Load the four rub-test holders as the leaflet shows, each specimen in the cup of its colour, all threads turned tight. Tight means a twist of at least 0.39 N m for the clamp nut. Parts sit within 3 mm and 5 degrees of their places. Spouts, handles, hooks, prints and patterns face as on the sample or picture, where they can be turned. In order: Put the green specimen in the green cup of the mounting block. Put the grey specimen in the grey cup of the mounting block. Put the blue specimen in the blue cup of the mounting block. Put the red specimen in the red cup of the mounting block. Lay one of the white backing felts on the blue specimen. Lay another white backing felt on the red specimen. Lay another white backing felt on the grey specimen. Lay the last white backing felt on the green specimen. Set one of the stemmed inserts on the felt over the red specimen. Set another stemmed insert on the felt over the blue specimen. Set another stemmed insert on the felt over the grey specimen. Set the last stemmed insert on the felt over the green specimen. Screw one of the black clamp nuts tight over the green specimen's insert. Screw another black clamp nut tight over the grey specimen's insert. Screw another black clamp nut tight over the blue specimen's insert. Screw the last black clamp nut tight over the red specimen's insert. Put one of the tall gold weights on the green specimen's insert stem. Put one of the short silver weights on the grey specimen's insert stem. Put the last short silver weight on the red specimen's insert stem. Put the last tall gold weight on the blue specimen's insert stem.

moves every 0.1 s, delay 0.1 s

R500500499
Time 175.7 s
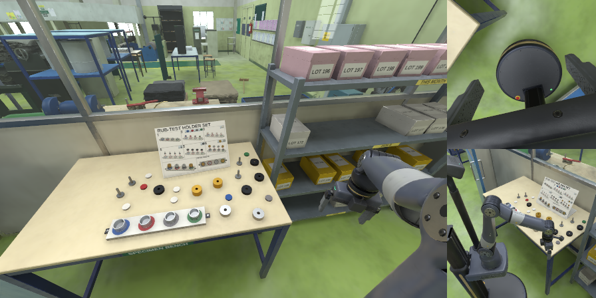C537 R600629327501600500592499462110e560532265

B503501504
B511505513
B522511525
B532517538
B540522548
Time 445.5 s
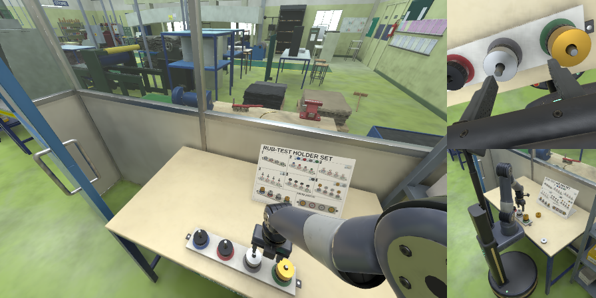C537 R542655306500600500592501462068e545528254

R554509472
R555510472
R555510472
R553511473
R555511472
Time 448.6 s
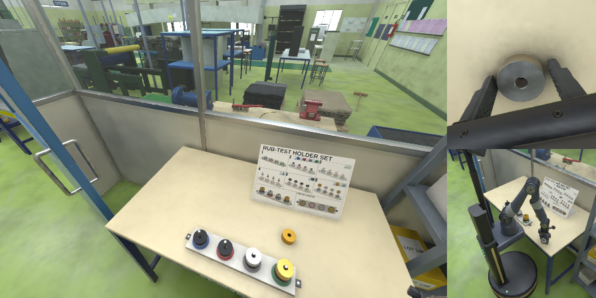C537 R620685264500600500592500462068e597546257

hold
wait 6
R499499500
hold
hold
hold
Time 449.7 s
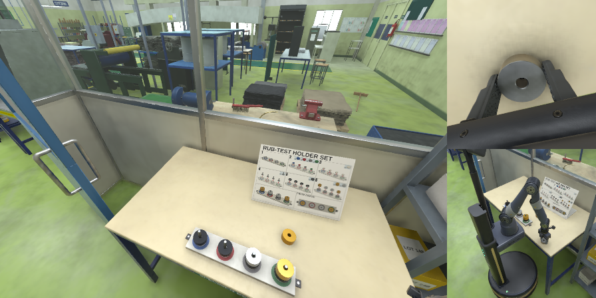C537 R620685264500600500592500462055e597546257

R499488500
R498476500
R492465503
R484457508
R470461515
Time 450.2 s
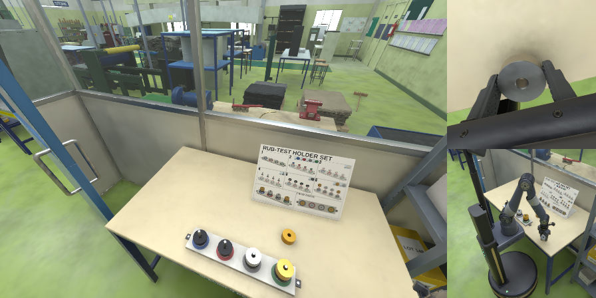C537 R616671265500600500592500462055e582537254

R457470521
R449480524
R445487526
R444491526
R444492527
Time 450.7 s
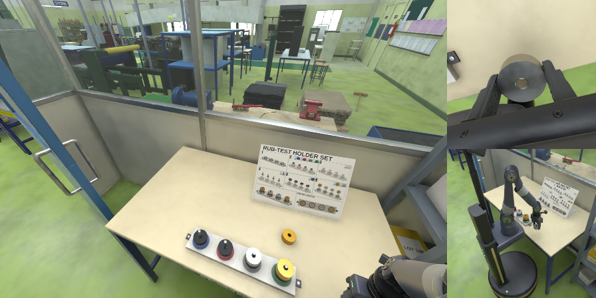C537 R590661279500600500592500462055e558529252

R444493526
R444493526
R446493526
R445492527500500500500
R445492527
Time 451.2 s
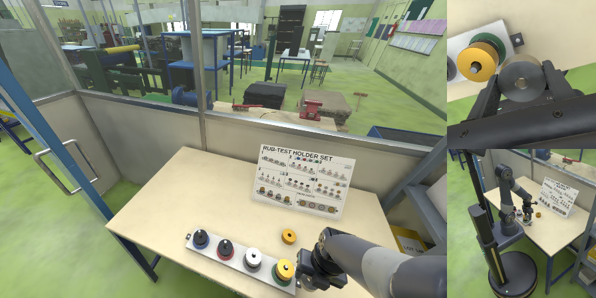C537 R557657295501600500592499462055e547528250

R444493528
R444493528
R444493528
R444493527
R445493527
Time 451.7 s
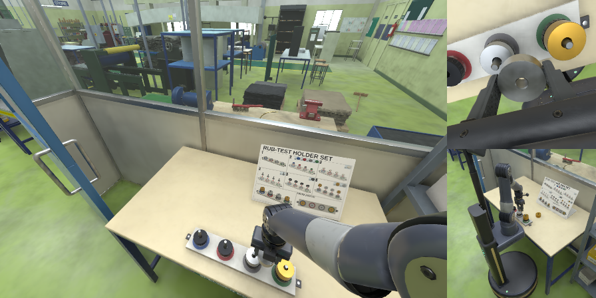C537 R527653311501600500592499462055e542529258

R445494527
R447497526
R454503523
R465509518
R480512510
